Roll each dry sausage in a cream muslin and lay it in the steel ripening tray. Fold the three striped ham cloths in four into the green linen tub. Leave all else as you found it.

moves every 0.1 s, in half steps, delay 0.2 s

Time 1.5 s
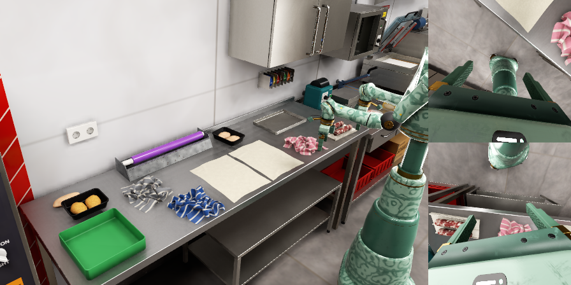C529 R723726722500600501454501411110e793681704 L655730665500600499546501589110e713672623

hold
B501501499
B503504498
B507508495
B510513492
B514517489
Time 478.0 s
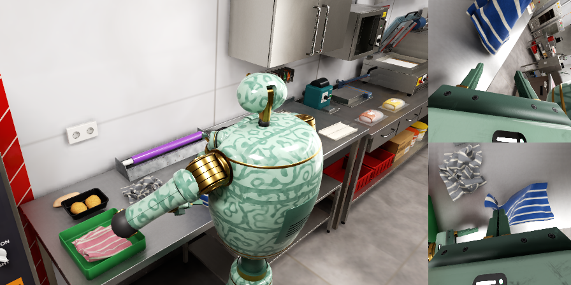C529 R497728599469588535575500567001e568675627 L492755567566547559573441465069e439698470

hold
R504496493496500499500 L497498495502502500500
R507496487495500497500 L494498491504502503500
R512494484493500492500 L493498486504502503500
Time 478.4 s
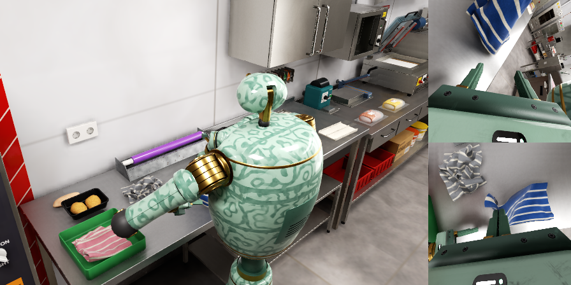C529 R497728599469588535575500567001e568675627 L492755566565547559573441465069e439698470

R512494482491500492500 L493496484504502503500
R513494478491500492500 L491496484505502503500
R513494478489500492500 L491496484505504503500
R515494477490500490500 L491496484505504503500
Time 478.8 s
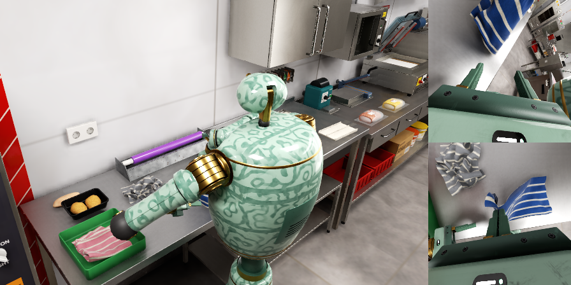C529 R499727596473591530575500567001e568673627 L490754564566547560574444463069e439698467

R515492477490500490500 L489496483505504503500
R514494474490498490500 L491498484505504503500
R514492474488498489500 L491498484505502503500
R516492475488500489500 L493496484505504503500e497492485
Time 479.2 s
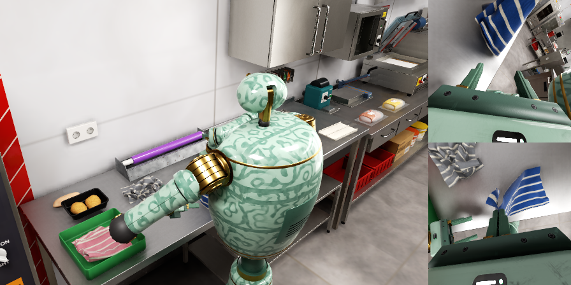C529 R502725591479595523575500567001e566671627 L488754560566546560574447458069e440697463

R516494475490500490500 L493496484507504504500e497492487
R516494475490500490500 L493496486507504504500e499496485
R514494474489500492500 L493498484507504504500
R514494474491500492500 L495496487507504504500
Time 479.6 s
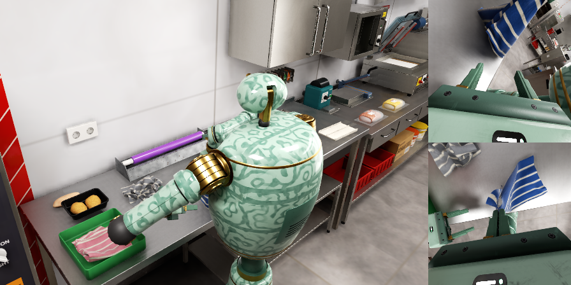C529 R505724586486598516574500567001e565669627 L486753557566544560574451454069e439696460

R513494476491500492500 L496496489505504503500
R513494478491500492500 L496498489505502503500
R510496480491500492500 L496498489505502503500
R510496482493500492500 L496498491505502503500
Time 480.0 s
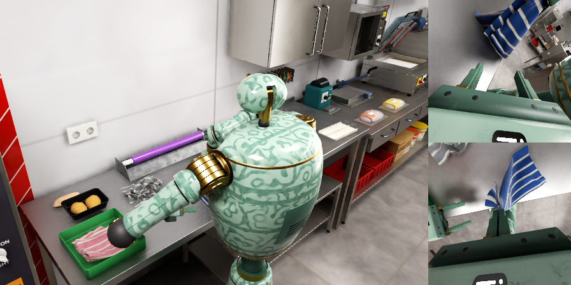C529 R507723581492599509574500567001e563667627 L485753555567543560574455450069e440696457

R508496483493500494500 L497498493505502503500
L499498496
hold
hold
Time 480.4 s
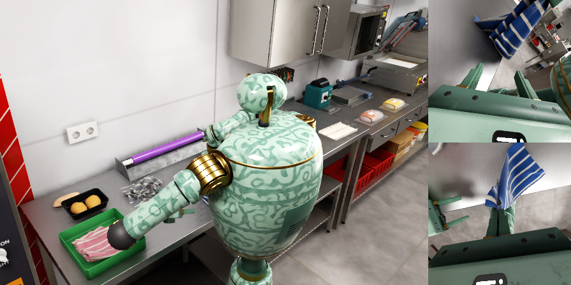C529 R509722577496600504575500567001e562666626 L484753553567542561574459447069e441696455

hold
hold
hold
hold
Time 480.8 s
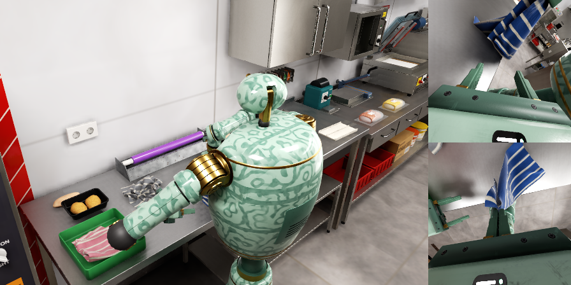C529 R509722577496600504575500567001e562666626 L484752553567542561574459447069e441696455

hold
hold
hold
hold
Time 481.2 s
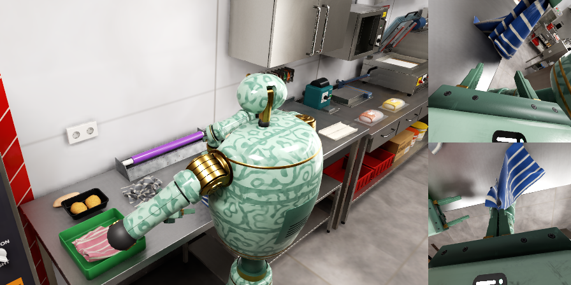C529 R509722577496600504575500567001e562667626 L484752553567542561574459447069e441696455

hold
hold
hold
hold
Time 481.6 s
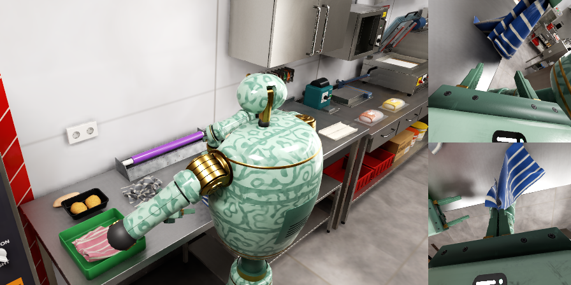C529 R509722577496600504575500567001e562666626 L484752553567542561574459447069e441696455

hold
R502498498500498500500
R502498500500492500500
R500498502502486498500
R499498504502480498500
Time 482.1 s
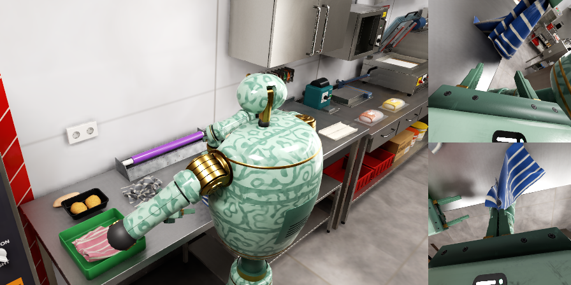C529 R509722577496600504574500567001e562666626 L484752553567542561574459447069e441696455

R499496504500478500500
R501496506500478500500
R501496506500478498500
R501496504502476498500
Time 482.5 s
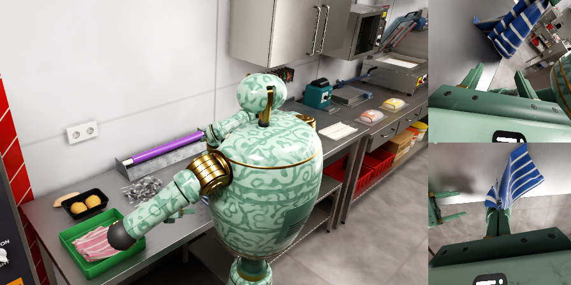C529 R509722578496600504564500577001e562667626 L484752553567542561574459447069e441696455

R499496504502474500500
R499496504502474500500
R501498506500474498500
R501496506500474498500
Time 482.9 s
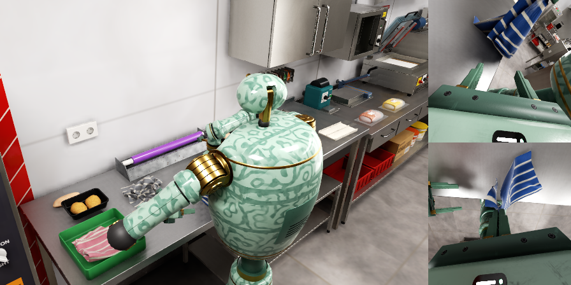C529 R509721579496600504549498587001e563667626 L484752553567542561574459447069e441696455

R501496506500474498500
R499496506502472500500
R499496506502472500500
R501496506502472498500
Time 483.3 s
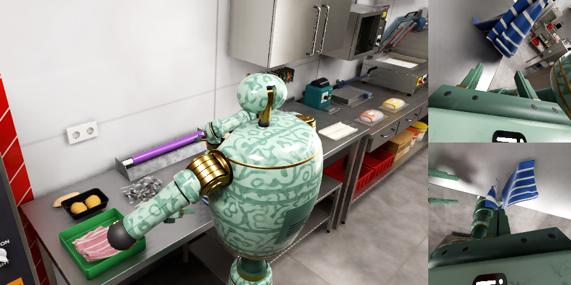C529 R509721580497600504535497594001e563668627 L484752553567542561574459447069e441696455

R501496506500472498500e504512499
R499496504500470498500
R499496504500472500500
R499494504502472500500
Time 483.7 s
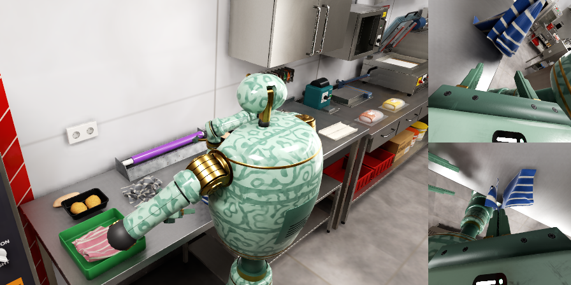C529 R508720582497600504515496599001e564669627 L484752553567542561574459447069e441696455

R501496506502472498500
R501496506500472498500
R501496506500472500500
R499496504500474500500
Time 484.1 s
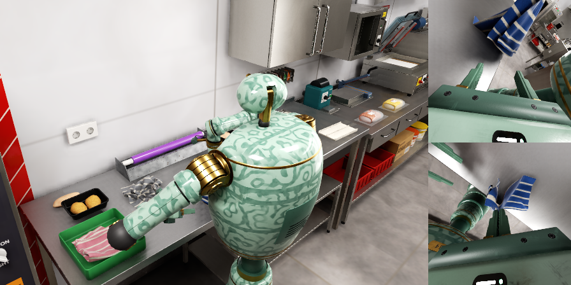C529 R508719583497600504492495600001e565671627 L484752553567542561574459447069e441696455

R499496504502474498500
R499496506502474498500
R499496506502474500500
R501498504500476500500
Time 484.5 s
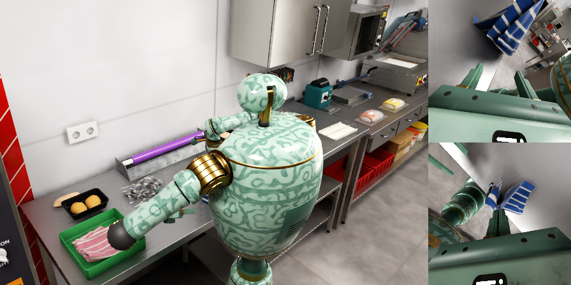C529 R508719584497600504472495596001e566672627 L484752553567542561574459447069e441696455

R501496504500478500500
R501496504500478498500
R499498504500478498500
R499498504500480500500
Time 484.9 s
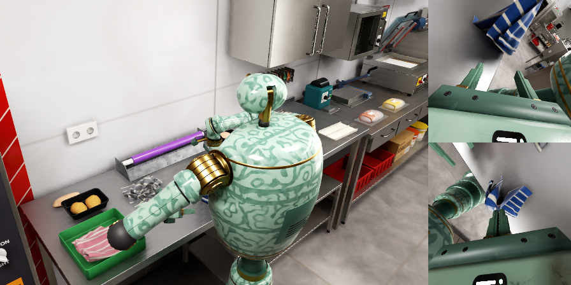C529 R508718585496600504457495590001e566673627 L484752553567542561574459447069e441696455

R499498504502482500500
hold
R500498500500496500500
hold
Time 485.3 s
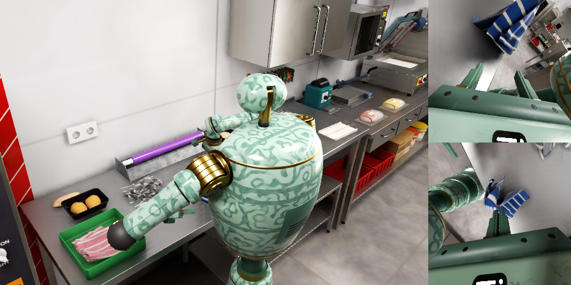C529 R508718586496600504444494583001e567674627 L484752553567542561574459447069e441696455

hold
hold
hold
hold
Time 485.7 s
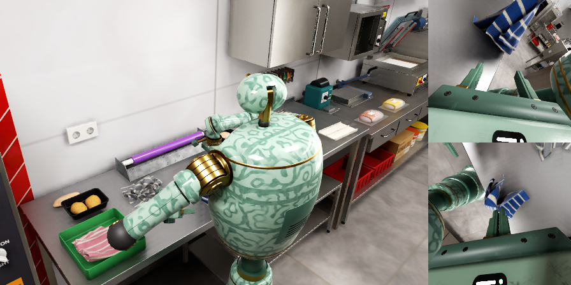C529 R508718586496600504444495583001e567674627 L484752553567542561574459447069e441696455

hold
L496494507504506501504
L495488513507510504507
L494484519509512504500
L494486521511512504511
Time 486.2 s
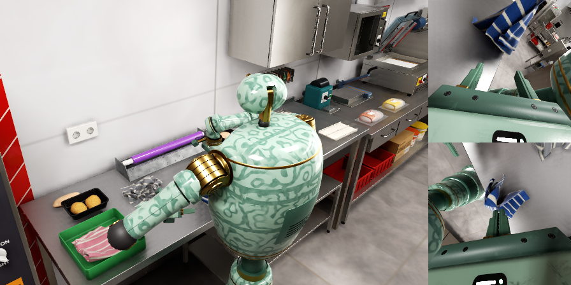C529 R508717586496600504444494583001e567674627 L484752554568542560573460445069e441696455

L494486521511512504500
L495486522511514504503
L497484522511514504500
L497486524513514505504
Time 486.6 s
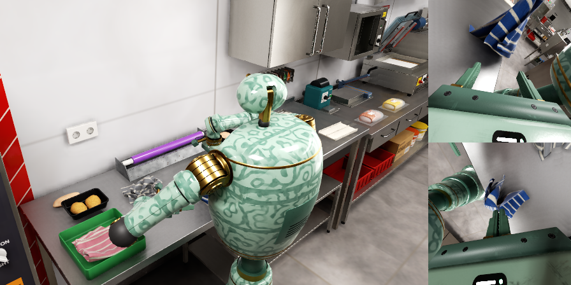C529 R508718586496600504444494583001e567674627 L482749558572539557569467436083e440698459

L499488524513514507500
L501488525513516505504
L501488525513516505500
L503488525513516505500
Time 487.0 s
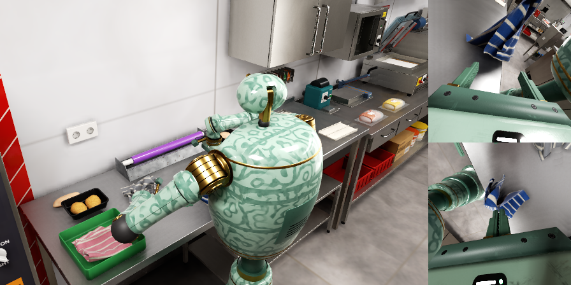C529 R508718586496600504444494583001e567674627 L482746563576537553563476426091e440699465

L504490527513514505500
L506492528512514502503
L508492528512514502500
L510492529512514502500
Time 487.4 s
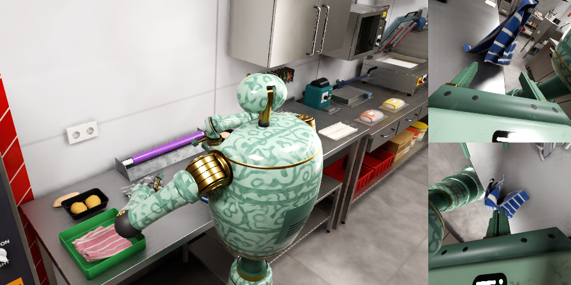C529 R508718586496600504444494583001e567674627 L482744568581535547554485417094e441701473

L515492528514516503500
L517494526512514502500
L520496523508510502500e507502534
L521500519504504501500e505500524
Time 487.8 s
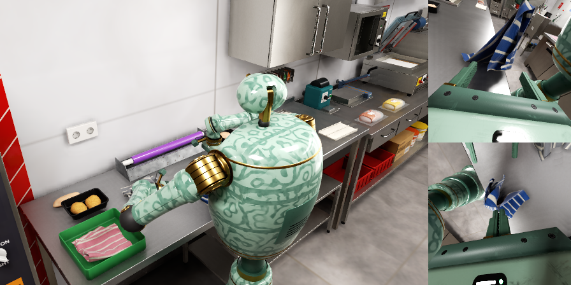C529 R508718586496600504444494583001e567674627 L484743573585532542546492412094e443703482

L521502517
L523504515
L522506513500500500500
L522508511
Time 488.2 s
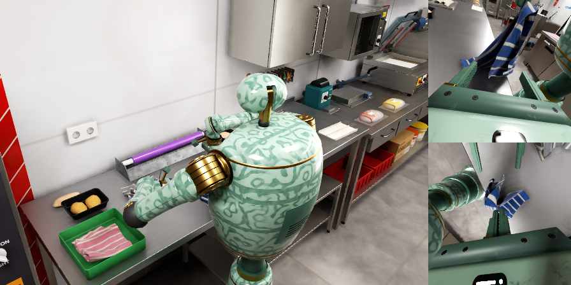C529 R508718586496600504444494583001e567674627 L489743578587531539542496409094e444703487

L522508511
L525510509
L525510507
L525510505
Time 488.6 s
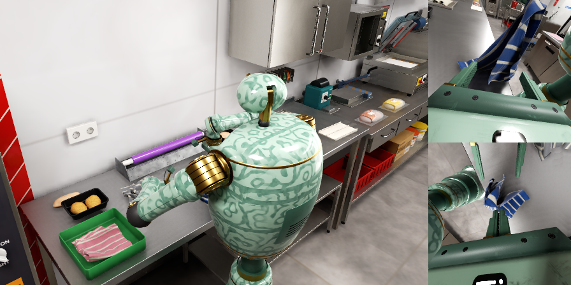C529 R508718586496600504444495583001e567674627 L493745581587531539542496409094e447705490

L526512503
L524510503
L514506501
hold
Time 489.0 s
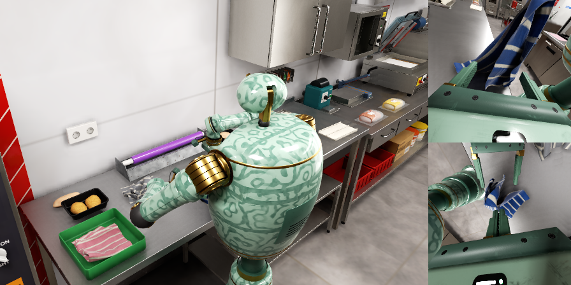C529 R508718586496600504444495583001e567674627 L499747582587531539542496409094e449707491

hold
L501500496500500500488
L501500494500500500474
L503500495
L503498495500500500487
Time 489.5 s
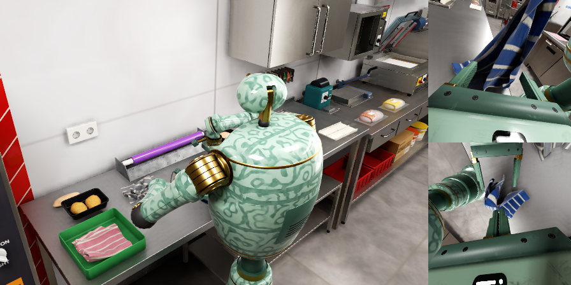C529 R508718586496600504444495583001e567674627 L500748582587531539542496409092e450708491

L503498495
L503500495500500500490
L503500495500500500486
L504500493500500500490
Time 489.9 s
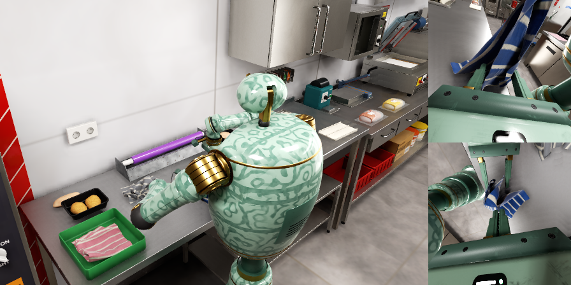C529 R508718586496600504444495583001e567674627 L500748581587531539542496409055e450708490

L504500493500500500490
L503500495500500500490
L503498495500500500490
L503498495500500500490
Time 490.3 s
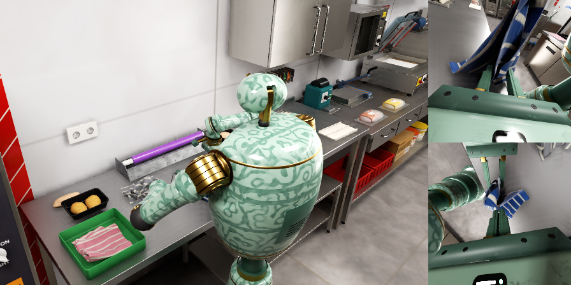C529 R508718586496600504444495583001e567674627 L501748580587531539542496409031e449708489

L503500495500500500490
L501500494500500500493
L501500496500500500495
hold
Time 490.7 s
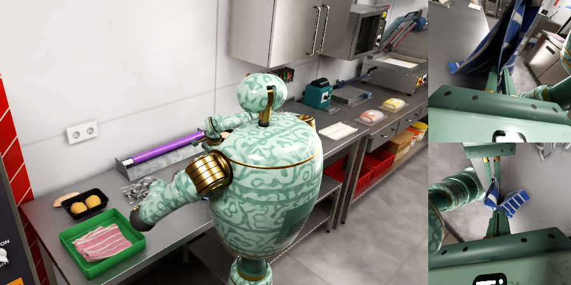C529 R508718586496600504444495583001e567674627 L501748579587531539542496409011e449708488

hold
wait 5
R502498500500506500500 L498496498500500502500
R500496500500514500500 L496494497499498504500
R500496500500518502500 L496492497497496504500
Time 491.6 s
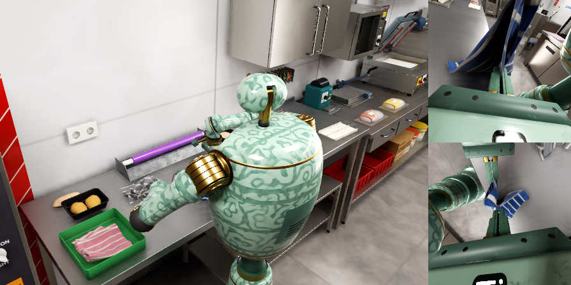C529 R508718586496600504444495583001e567674627 L501748578587531539542496409003e449708488

R500496498500520502500e500500500 L496492497497496504500
R500496500500520502500 L495492497497496504500
R500496500500522502500 L495492497499496506500
R500496502500522500500 L495492497499498506500
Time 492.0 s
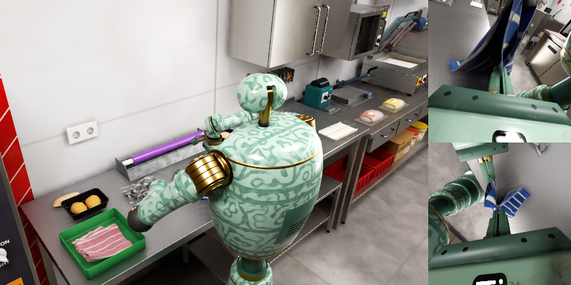C529 R508717586496600504454494589001e567673627 L501747578585534540544496410003e448707486

R500494500500524500500 L495490497497498505500
R498492500500524502500 L493490496497496505500e483482494
R498494502500526502500 L495488497497496505500
R500494502500526502500 L495488497497496505500
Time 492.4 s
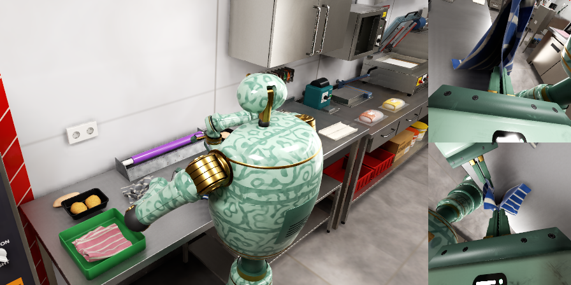C529 R508716586496600505469494595001e566671627 L499745577583538542546496411003e445705485

R500494502500526502500 L494488499497496505500
R498492502500526502500 L492488498497496505500
R498492502500528502500 L491486496497496505500
R498492502500530502500 L491486496497494505500
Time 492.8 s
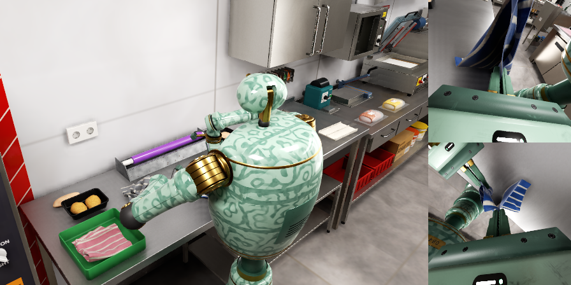C529 R507715587495600505487494599001e566668628 L498743577580542543549496413003e442702484

R498492502500530502500 L493486496497494505500
R498492502500528502500 L492484498496496507500
R497492504500530502500 L492482498496496507500
R497492504499530504500 L490484498498494510500
